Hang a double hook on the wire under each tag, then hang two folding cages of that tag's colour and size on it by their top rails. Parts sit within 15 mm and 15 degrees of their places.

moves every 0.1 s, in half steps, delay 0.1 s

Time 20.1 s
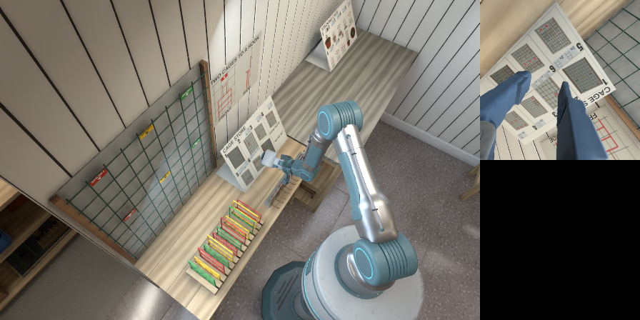C560 R542815434433557548427436475050e587684394

R589510527525480484500
R588510529527478485500
R588510529528478483500
R589510527528478483500
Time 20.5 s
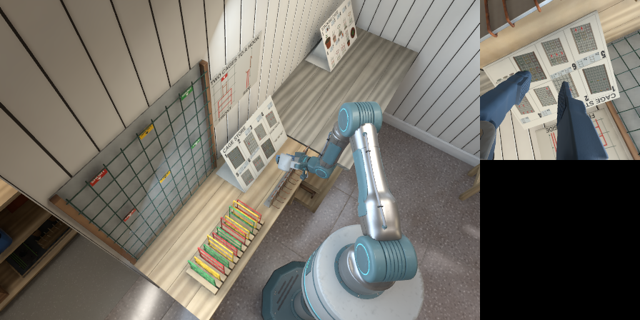C560 R560818440432556548426451453050e604688397

R589510527528480483500
R589510527527480485500
R588514529525480484500
R588518529526478482500
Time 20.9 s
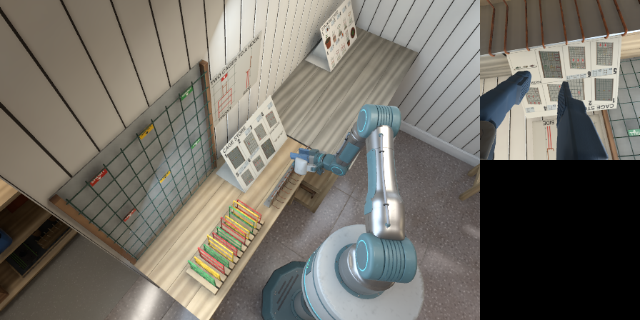C560 R577821446431554548430470435050e620693397

R588530529528478483500
R585544526527480485500
R575564522523484486500
R564578518519486487500
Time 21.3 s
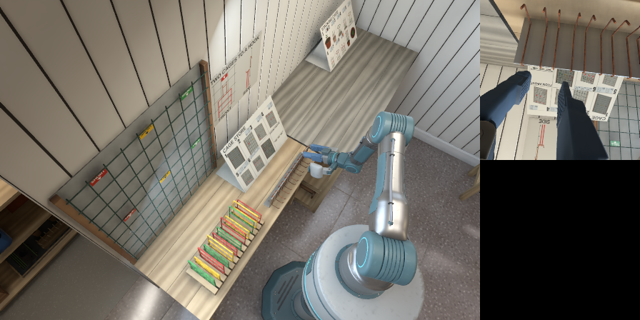C560 R594830452430553548439490421050e633704396

R546588513514490490500
R531588508509494494500
R514574503
R506554499503500496500
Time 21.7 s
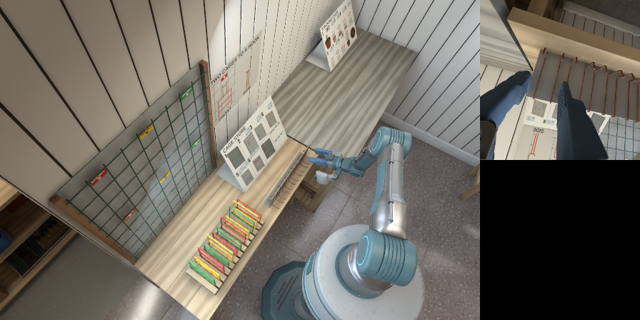C560 R601848454429553547444499417050e638723395

R502528498
hold
R500496498500502500500
hold
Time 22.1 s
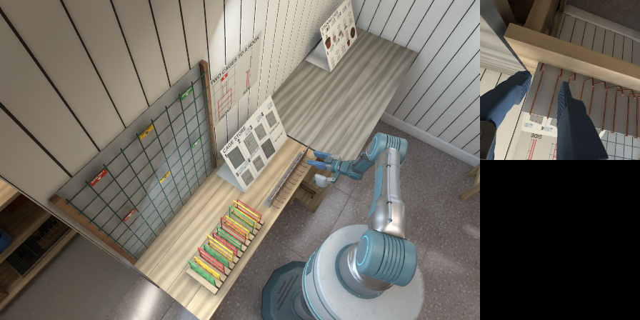C560 R602851454430553548444500417050e638727394

hold
R491512504
R484526509
R478532510
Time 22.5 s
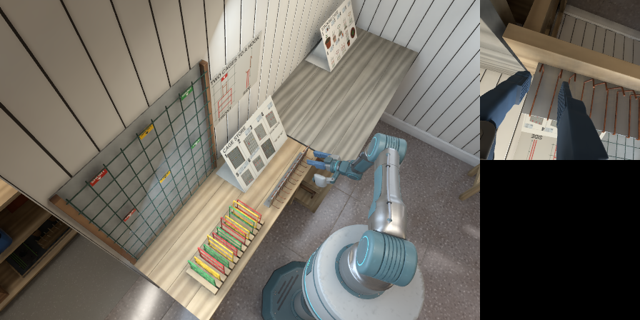C560 R600854455430553548444500417050e636730394

R482526511
R484526507
R489522506500502500460
R495512505500502500460
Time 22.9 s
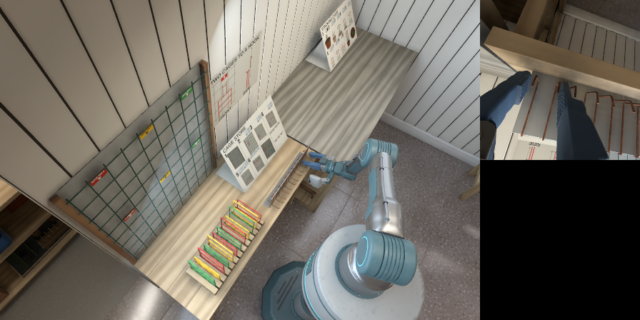C560 R597860458430553548443499418050e633737394

R501502506500500500460
R502498502500500500461
hold
R500498498
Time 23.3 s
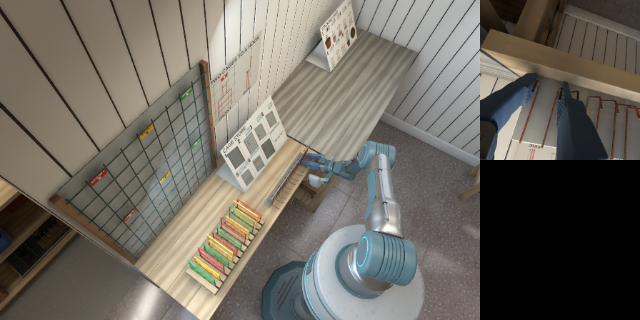C560 R597861459430553548443500418038e633738393

hold
hold
R501478496500500500500
R501458496
R500440498
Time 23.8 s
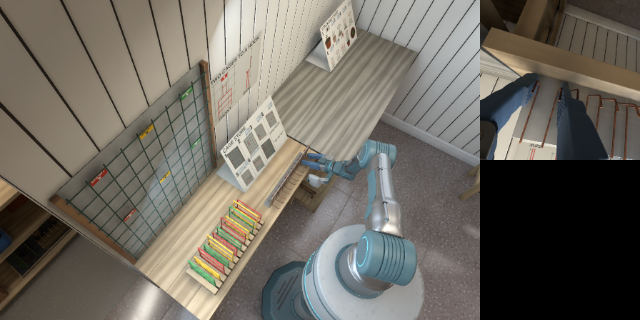C560 R597857459430553548443500418038e633734394

R501436496
R501422494
R500406490
R485394483
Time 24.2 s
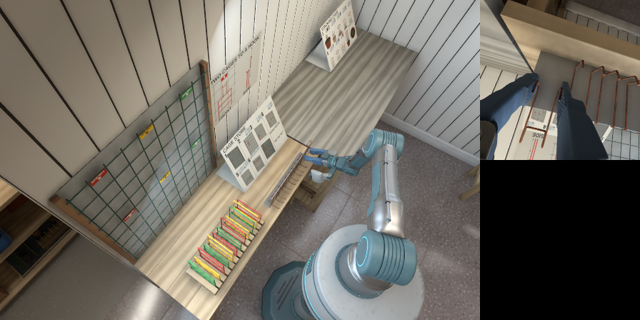C560 R597843458431553549443500418038e634718396

R468394476
R447402470
R433410467
R423418465
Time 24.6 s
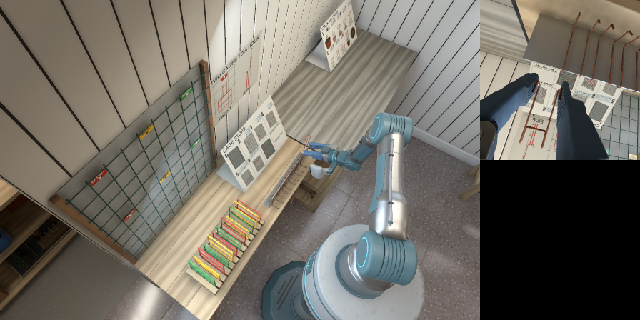C560 R588823453431553549443500418038e628697397

R419420465
R419422465
R419422465
R421422465
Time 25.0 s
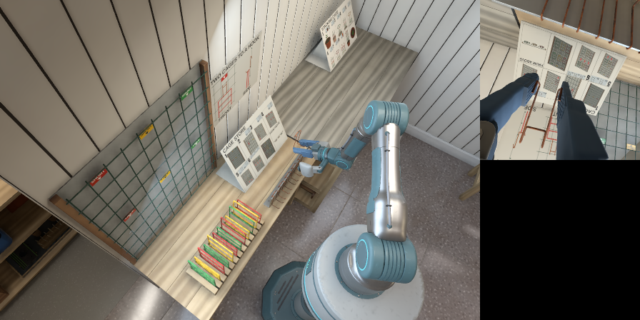C560 R572808446430553548443500418038e615681394

R421422465
R421422465
R419424463
R419424463
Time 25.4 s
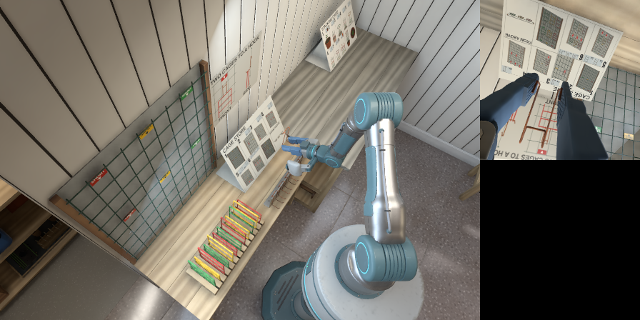C560 R555793440430553548443500418038e602666388

R419424465
R421422465
R421422463
R421422463
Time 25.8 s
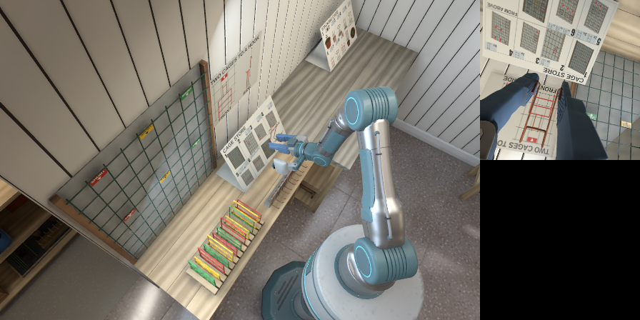C560 R539778433430553548443500418038e590652378

R419424465
R419422465
R421422465
R421422463
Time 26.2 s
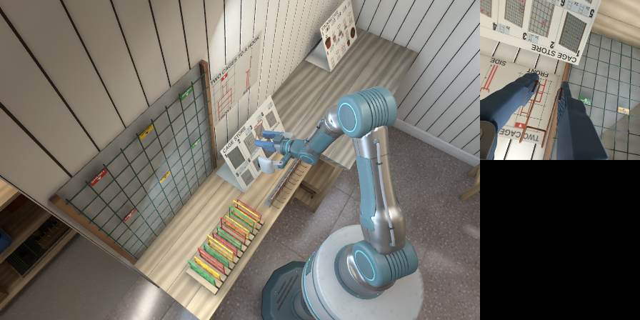C560 R523763426430553548443500418038e581640364

R421424463500498500500
R421424463
R421422465
R419422465
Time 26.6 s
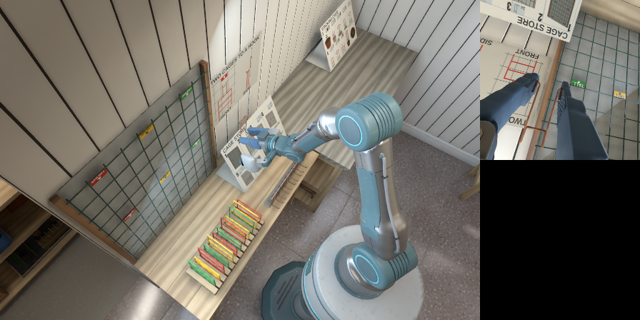C560 R507748420430553548443500418038e576631349

R419422465
R419424465
R421424465
R420428473
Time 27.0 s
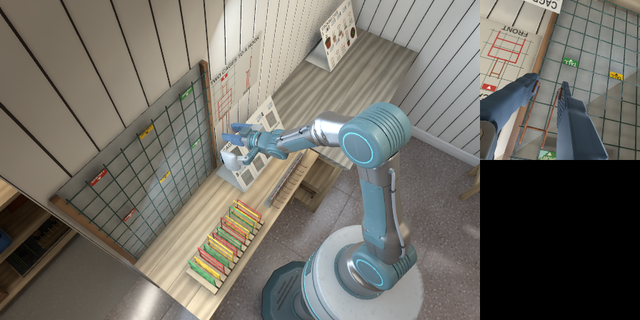C560 R490733413430553548443500418038e574625336

R422436482
R434456496
R450474505
R472488507
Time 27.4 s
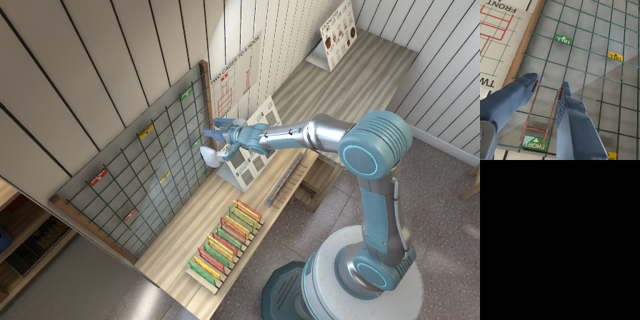C560 R476724412430553548443500418038e572624332

hold
hold
hold
hold
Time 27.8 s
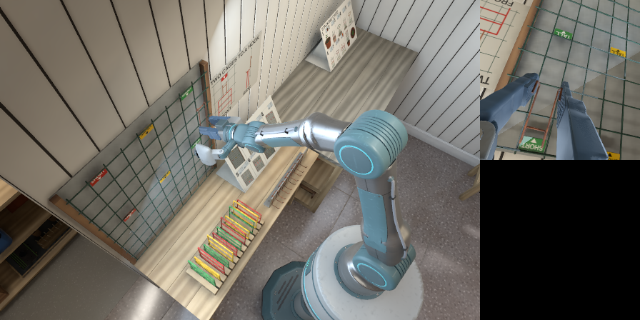C560 R475723412430553548443500418038e571624333

hold
hold
R502498498
hold
hold
R502498498
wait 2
R484496509498500498500
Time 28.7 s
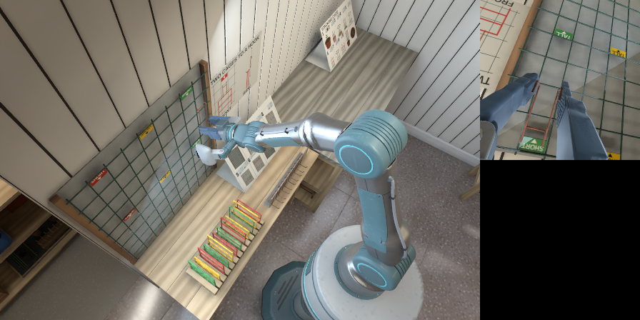C560 R475724412430553548443500417038e571625333

R466494520499500496500
R456494528497500493500
R461494525499500494500
R474498518499500496500
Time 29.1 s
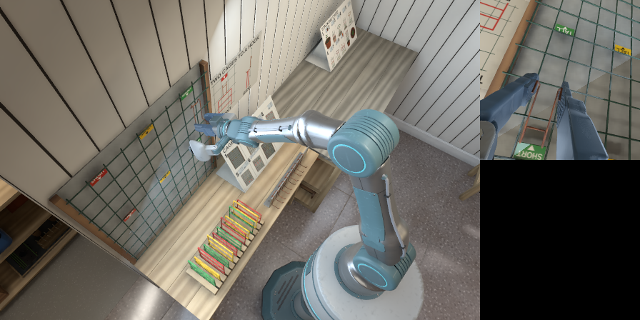C560 R468723417432556547444500417038e567628336

R484502509
R493508503
R498512500
R500516498
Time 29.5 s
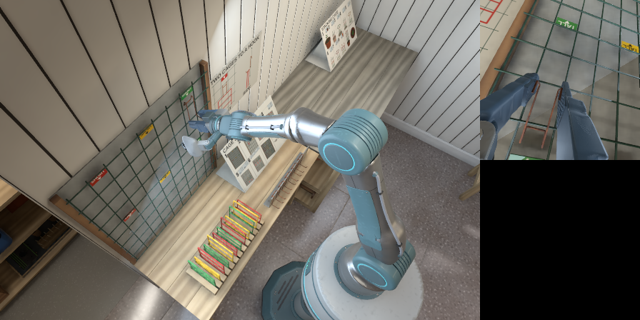C560 R465725419432557547444501417038e564630338

R503518496
R503520496
R502520498
R502512498
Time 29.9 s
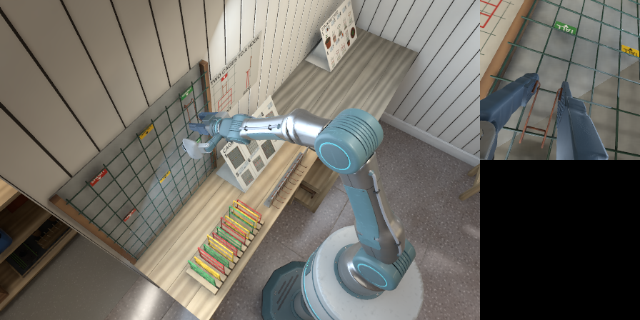C560 R465729419432557547444501417038e563631339

hold
hold
hold
hold
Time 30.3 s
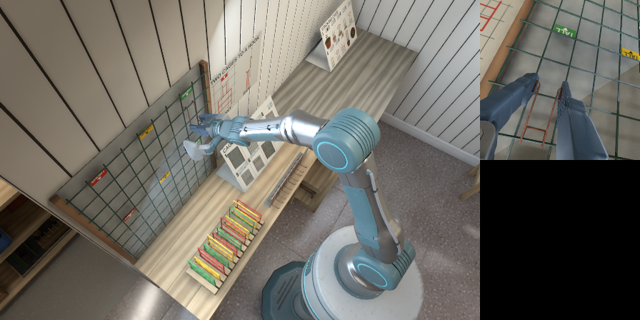C560 R465730419432557547444501417038e562632339

R501496496
R499496496
hold
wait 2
R499498494500500498512
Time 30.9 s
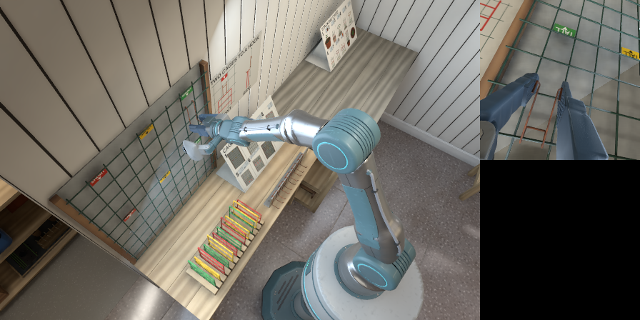C560 R465730419432557547443500418038e562632339

R498498491
hold
hold
hold
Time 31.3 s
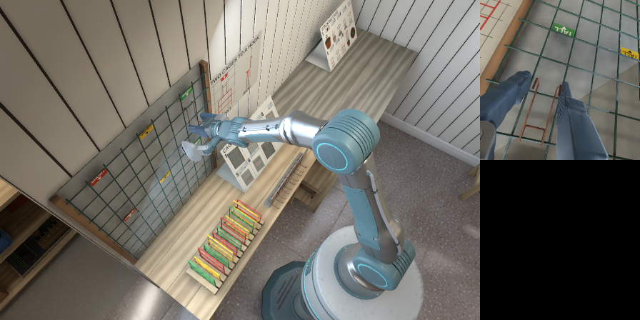C560 R464730418433557547443501418050e562631339

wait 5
R502498498
hold
hold
hold
R523498484
R547498468
